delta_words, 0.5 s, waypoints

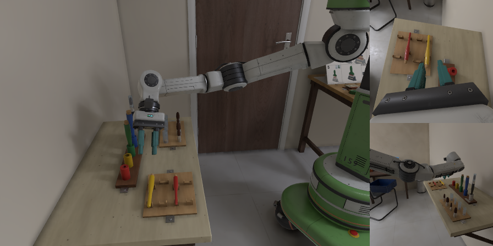R -134 414 626, -4 78 -62, -94 -25 -25, 32. Camera 526, -2 46 89, 100 4 0

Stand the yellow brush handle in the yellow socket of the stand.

R right 8 down 38 near 26 tipnear 4 cw 11 tipright 15
